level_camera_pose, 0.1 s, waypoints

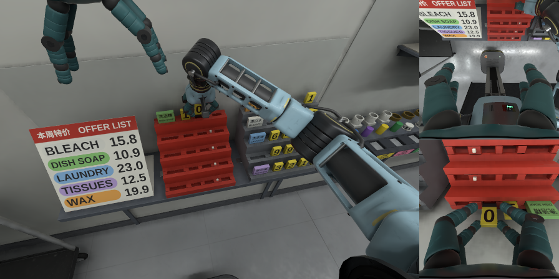R -32 395 484, -7 92 38, -98 0 -20, 35, tips 19 -26 131, 19 26 131, -19 21 132, -19 -22 132. L -140 131 265, 0 100 0, 98 0 20, 112, tips 19 66 131, 19 -66 131, -19 -66 131, -19 66 131. Base. Head -11 49. Camera 1451, 0 75 66, 100 0 0
R492599371493592538402500480035t500500500i500500500m500500500r500500500 L465533316500600500598500520112t500500500i500500500m500500500r500500500 B500500500 E500500

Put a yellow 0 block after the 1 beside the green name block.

R492600371493592538402500481036m500486495r500514496 E500499
